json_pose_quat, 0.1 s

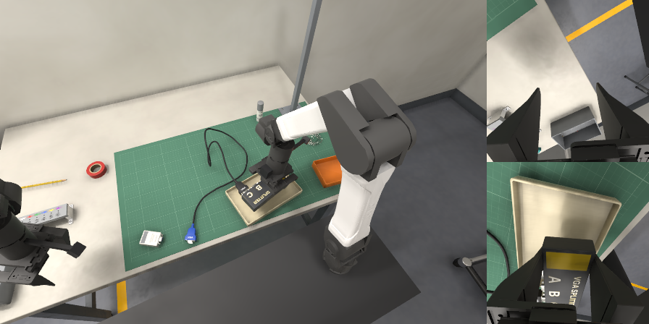R 343 -299 809, -6 16 -99, -96 -27 2, 60. L 313 312 876, -11 18 -98, -87 45 18, 75. Camera 19 -29 1495, 52 -23 -82, -41 -91 0
{"right": {"position": [0.343, -0.299, 0.809], "rotation": [0.045, -0.793, 0.604, 0.073], "gripper": 0.060}, "left": {"position": [0.313, 0.312, 0.876], "rotation": [0.000, -0.513, 0.852, 0.105], "gripper": 0.075}}

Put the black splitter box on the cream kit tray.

{"right": {"position": [0.345, -0.298, 0.798], "rotation": [0.045, -0.804, 0.588, 0.074], "gripper": 0.050}, "left": {"position": [0.313, 0.312, 0.875], "rotation": [0.000, -0.513, 0.852, 0.106]}}
